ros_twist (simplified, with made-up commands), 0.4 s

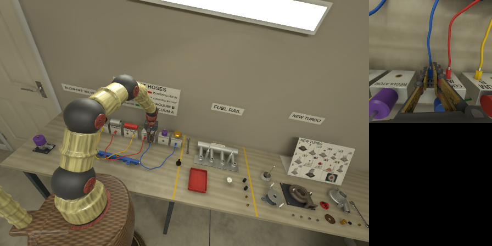R 613 -229 902, 0 0 -100, 14 99 0, 12. Base. Camera -298 -264 1867, 75 -16 -64, -9 -98 15

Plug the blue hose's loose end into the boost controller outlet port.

twist: {linear: {x: -0.001, y: 0.000, z: 0.001}, angular: {x: 0.00, y: 0.00, z: 0.00}}
gripper: {position: 0.030}
cmd_vel: {linear: {x: 0.000, y: 0.000}, angular: {z: 0.000}}
